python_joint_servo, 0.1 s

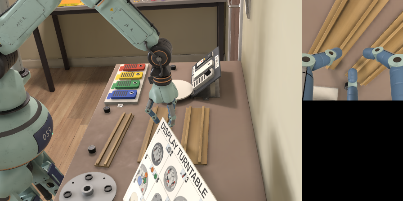R joints -1 40 96 0 39 -1, 524 14 96, -1 1 -100, 100 5 -1, 40, tips 0 -29 147, 24 14 146, -24 14 146. Torso joints 309. Base. Camera 658 -982 803, -15 84 -53, 99 12 -10
arm.servo_j([-0.025, 0.700, 1.673, 0.005, 0.686, -0.026])
arm.gripper.move(0.040)
arm.move_thumb(0.000, -0.029, 0.147)
arm.move_index(0.024, 0.014, 0.146)
arm.move_middle(-0.024, 0.014, 0.146)
torso.move(0.309)
base.move(0.000, 0.000, 0.000)

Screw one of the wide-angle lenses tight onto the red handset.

arm.servo_j([0.046, 0.751, 1.560, 0.006, 0.736, 0.109])
arm.gripper.move(0.041)
arm.move_thumb(0.000, -0.028, 0.146)
arm.move_index(0.024, 0.015, 0.146)
